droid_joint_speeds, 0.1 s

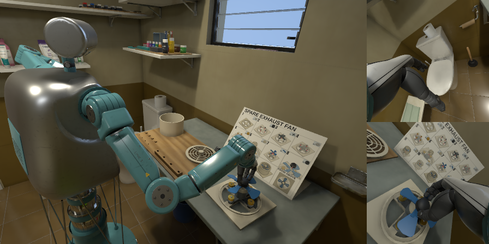R joints 5 47 33 94 52 -79 -13, 419 -579 110, -1 0 -100, 99 -12 -1, 40, tips 15 19 124, 24 74 125, 6 74 125. L joints 27 109 -46 135 43 -49 86, 366 446 157, 0 0 -100, -91 -42 0, 96, tips 15 12 123, 21 -106 124, 4 -106 125. Torso joints 328. Base. Camera -194 -767 627, 69 59 -42, 66 -75 4

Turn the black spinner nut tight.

[0.53, 0.47, -0.51, -1.07, 1.20, -0.40, -2.02, 0.60, 0.000, 0.016, 0.000, 0.000, -0.019, 0.000, 0.000, -0.019, 0.001, 0.00, 0.00, 0.00, -0.01, 0.00, 0.01, -0.01, 0.00, 0.000, 0.000, 0.000, 0.000, 0.000, 0.000, 0.000, 0.000, 0.000, 0.000, 0.000, 0.000, 0.00]
